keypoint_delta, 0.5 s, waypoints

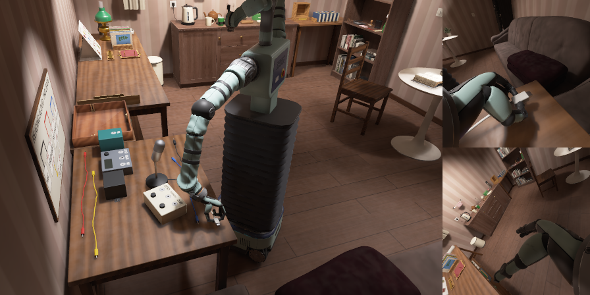R 32 472 2083, -68 28 68, 72 43 54, 81, tips 13 -10 103, 18 89 104, 3 90 105. L 19 965 918, 14 82 -55, -95 -4 -31, 7, tips 15 -24 91, 15 -50 92, 5 -37 54. Base. Camera 998, 2 55 83, 100 -4 0

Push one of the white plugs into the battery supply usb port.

R500500502500500500500500500 L485438579475505509465503495t501482489i504520486m500499499 B500500500
